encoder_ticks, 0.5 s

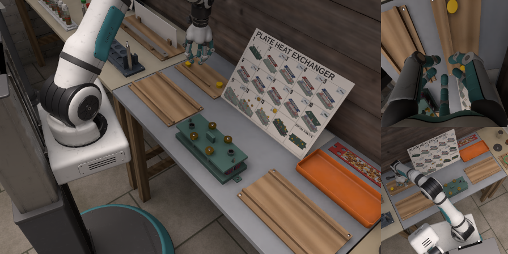R joints -31 39 86 2 56 84, 576 314 128, -3 1 -100, 58 -81 -3, 37, tips 0 -26 146, 25 -8 146, 16 22 146, -15 21 147, -25 -9 147. Torso joints 667. Base. Camera 50 -701 886, 31 63 -71, 90 -43 2
1700,2495,3026,2071,2683,3004,37,0,-26,146,25,-8,146,16,22,146,-15,21,147,-25,-9,147,667,0,0,2048

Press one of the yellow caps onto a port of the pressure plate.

1618,2656,2799,2055,2734,3108,37,0,-26,146,25,-8,146,16,21,146,-16,22,147,-25,-9,147,667,0,0,2048
